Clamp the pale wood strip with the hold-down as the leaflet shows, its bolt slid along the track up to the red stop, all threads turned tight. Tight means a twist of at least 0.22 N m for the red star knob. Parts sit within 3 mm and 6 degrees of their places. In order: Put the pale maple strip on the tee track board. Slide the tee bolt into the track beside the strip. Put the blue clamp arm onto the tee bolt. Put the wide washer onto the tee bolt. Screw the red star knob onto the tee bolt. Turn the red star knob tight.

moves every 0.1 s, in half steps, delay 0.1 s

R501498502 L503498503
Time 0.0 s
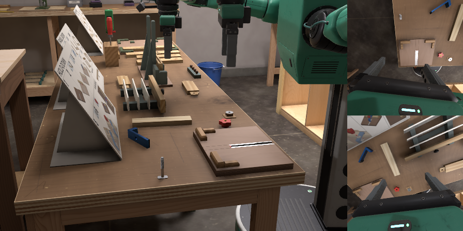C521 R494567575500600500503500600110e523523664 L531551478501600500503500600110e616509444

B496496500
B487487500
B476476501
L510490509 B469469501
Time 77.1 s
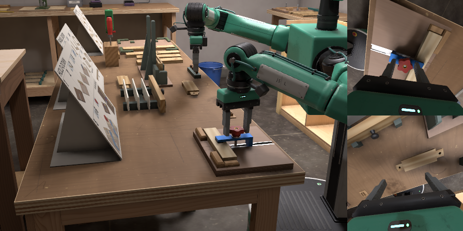C521 R520594637500600500502500600110e551557724 L542609503500600500412500453040e618579454

L502496501
hold
L502498501500502500492
hold
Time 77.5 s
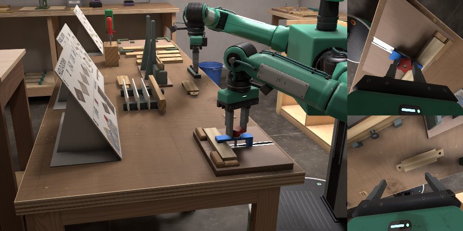C521 R520594637500600500502500600110e551557724 L542608503500600500414500449039e618578454

hold
L501498502499548502500
L503498503499596502500
L502498501499612502500
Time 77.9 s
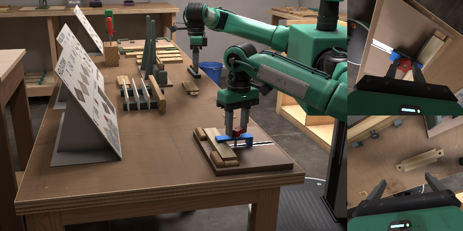C521 R520594637500600500502500600110e551557724 L542609503500600500404500472039e618578454

L502496501500614500500
L501496502500614500500
L501496502499616502500
L501498502499616502500
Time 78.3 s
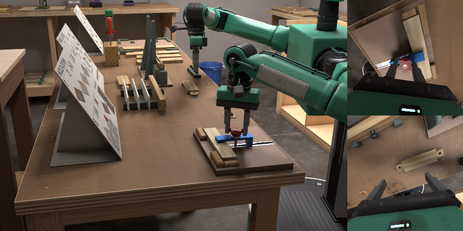C521 R520594637500600500502500600110e551557724 L542609503501600501411500545039e618579454

L501498502499616502500
L501496502499614502500
L501496502499614502500
L501496502499614502500
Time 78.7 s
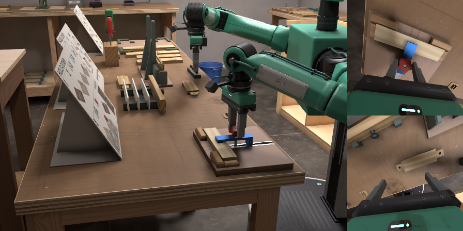C521 R520594637500600500502500600110e551557724 L542609503501600500477500597039e618579454

L501496502499616502500
L501496502499616502500
L501498502499616502500e498496499
L501498502499616502500
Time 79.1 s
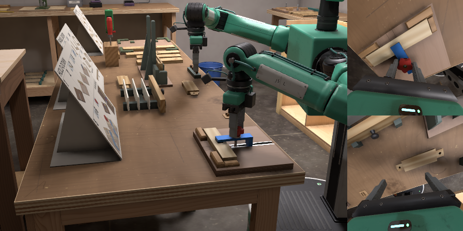C521 R520594637500600500502500600110e551557724 L542609503501600500560500580039e617579455

L501496502499614502500
L501496502500614500500
L501496502500616500500
L501498502501614502500
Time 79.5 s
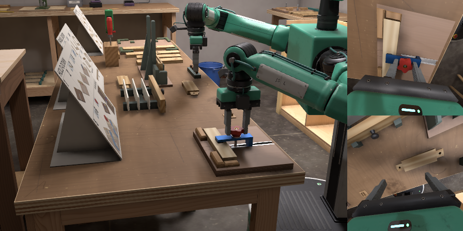C521 R520594637500600500502500600110e551557724 L542609503500600499600500506039e617579455

L501498502501614502500
L501496502499616502500
L501496502500616500500
L501496502500616500500
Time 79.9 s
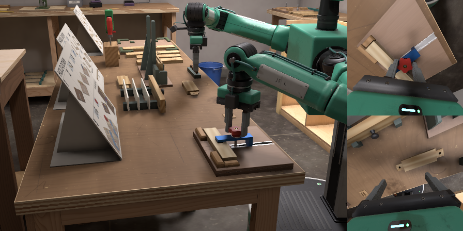C521 R520594637500600500502500600110e551557724 L542609503500600500569500428039e618579454

L501496502499614502500
L503496503501614502500
Re499502496 L501496502501606502500e502494501
L501496502500566500500
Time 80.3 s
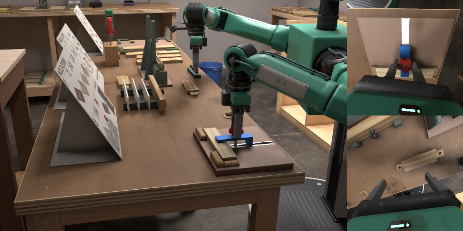C521 R520594637500600500502500600110e551557724 L542609503500600500489500401039e618580454

L501496502500524500500
hold
hold
hold
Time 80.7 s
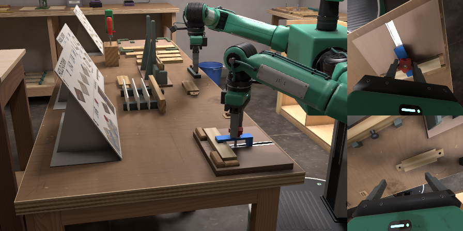C521 R520594637500600500502500600110e551557724 L542609503500600500461500408039e618579454

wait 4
L503496503500500500513
hold
L501496502
hold
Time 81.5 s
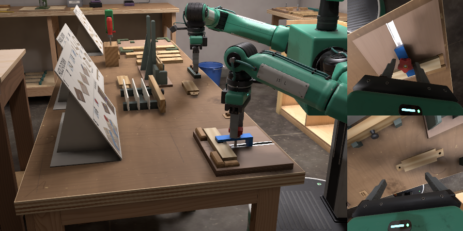C521 R520594637500600500502500600110e551557724 L542608503500600500461500408052e618579454

L502498501500476500500
L502498501500428500500
L501498502500396500500
L501498502500386500500
